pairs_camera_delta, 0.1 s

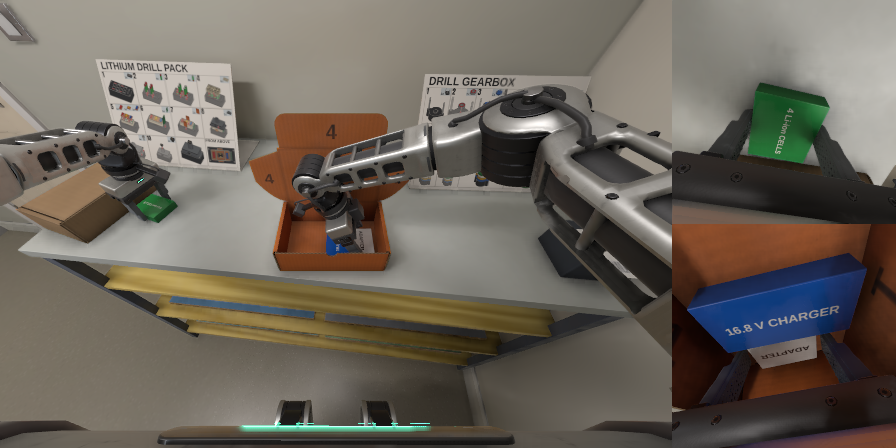R 54 35 536, 46 57 69, 0 -77 64, 82. L -502 -49 618, -15 59 79, -36 71 -60, 69. Base. Head 0 50. Camera 1320, 0 -64 -77

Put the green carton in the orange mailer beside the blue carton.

R: position x=+0 y=-2 z=-2 rotation rx=+0.0 ry=+0.0 rz=+0.0 | L: position x=+1 y=-2 z=-2 rotation rx=+0.0 ry=-0.1 rz=-0.1 grip=-4 | head pan=+0.0 tilt=-0.1
